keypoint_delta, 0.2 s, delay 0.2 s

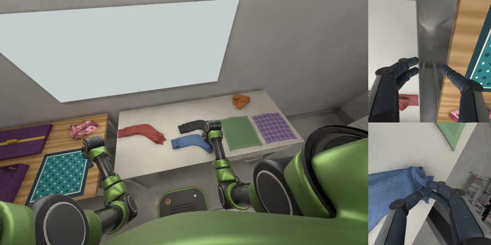R 209 854 345, 39 86 -32, 66 -51 -55, 0, tips 0 -9 145, 12 4 147, -12 4 147. L -522 818 245, 0 100 0, -99 0 -15, 42, tips 0 30 145, 12 -29 147, -12 -29 147. Base. Head -11 57. Camera 1701, 0 84 54, 100 0 0

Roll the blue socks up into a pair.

R475523521525481478522476480t500526485i500480489m500480488 L500500500495500499504500500t500500500i500500500m500500500 B500500500
